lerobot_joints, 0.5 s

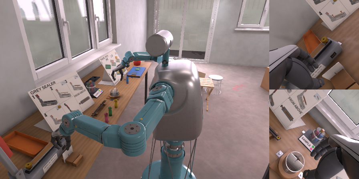R joints 92 75 -75 121 -114 69 -135, 510 -322 164, 0 0 -100, 100 8 0, 40, tips 15 19 124, 21 74 125, 5 74 125. L joints 76 83 -67 102 77 -52 15, 525 449 113, 0 0 -100, -99 12 0, 28, tips 15 -25 124, 21 -68 125, 4 -68 125. Torso joints 235. Base. Camera 20 1008 741, 23 -87 -43, -97 -25 -1
{"right_j1.pos": 92.4, "right_j2.pos": 74.6, "right_j3.pos": -75.2, "right_j4.pos": 120.8, "right_j5.pos": -113.8, "right_j6.pos": 69.4, "right_j7.pos": -135.2, "right_grip.pos": 41, "right_thumb_x.pos": 14.7, "right_thumb_y.pos": 19.3, "right_thumb_z.pos": 124.5, "right_index_x.pos": 20.7, "right_index_y.pos": 73.7, "right_index_z.pos": 125.3, "right_middle_x.pos": 4.5, "right_middle_y.pos": 74.0, "right_middle_z.pos": 125.2, "left_j1.pos": 76.0, "left_j2.pos": 83.1, "left_j3.pos": -67.4, "left_j4.pos": 102.2, "left_j5.pos": 77.4, "left_j6.pos": -52.2, "left_j7.pos": 15.2, "left_grip.pos": 29, "left_thumb_x.pos": 15.2, "left_thumb_y.pos": -25.2, "left_thumb_z.pos": 124.4, "left_index_x.pos": 21.0, "left_index_y.pos": -68.5, "left_index_z.pos": 125.2, "left_middle_x.pos": 4.2, "left_middle_y.pos": -68.3, "left_middle_z.pos": 125.2, "t1.pos": 235.4, "forward.pos": 0.0, "left.pos": 0.0, "turn_left.pos": 0.0}

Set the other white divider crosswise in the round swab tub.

{"right_j1.pos": 92.4, "right_j2.pos": 74.6, "right_j3.pos": -75.2, "right_j4.pos": 120.8, "right_j5.pos": -113.9, "right_j6.pos": 69.3, "right_j7.pos": -135.1, "right_grip.pos": 42, "right_thumb_x.pos": 14.9, "right_thumb_y.pos": 19.5, "right_thumb_z.pos": 124.4, "right_index_x.pos": 20.7, "right_index_y.pos": 73.8, "right_index_z.pos": 125.3, "right_middle_x.pos": 4.6, "right_middle_y.pos": 73.8, "right_middle_z.pos": 125.2, "left_j1.pos": 71.9, "left_j2.pos": 79.6, "left_j3.pos": -69.3, "left_j4.pos": 99.3, "left_j5.pos": 74.2, "left_j6.pos": -47.1, "left_j7.pos": 16.1, "left_grip.pos": 12, "left_thumb_x.pos": 15.4, "left_thumb_y.pos": -34.0, "left_thumb_z.pos": 124.4, "left_index_x.pos": 21.0, "left_index_y.pos": -60.5, "left_index_z.pos": 125.2, "left_middle_x.pos": 4.3, "left_middle_y.pos": -58.2, "left_middle_z.pos": 125.3, "t1.pos": 235.3, "forward.pos": 0.0, "left.pos": 0.2, "turn_left.pos": 0.0}
